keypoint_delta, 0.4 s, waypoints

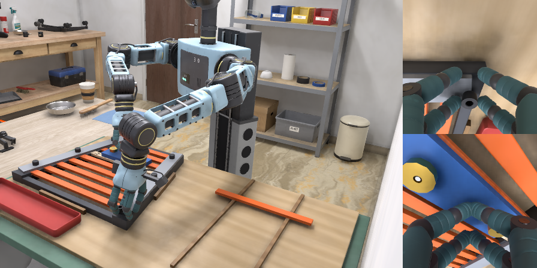R -223 512 1073, 9 93 -36, 97 0 25, 0, tips 18 -2 129, 19 6 129, -19 4 130, -19 -4 130. L -167 526 772, -16 99 5, -31 -1 -95, 16, tips 19 16 131, 19 -16 131, -19 -17 131, -19 17 131. Base. Camera 587, 2 38 93, 100 -4 0

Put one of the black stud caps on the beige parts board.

R499511498496499499505499502t501536468i500453446m500454444r500546445 L498502499507500514497500484t500490496i500516494m500515494r500484493
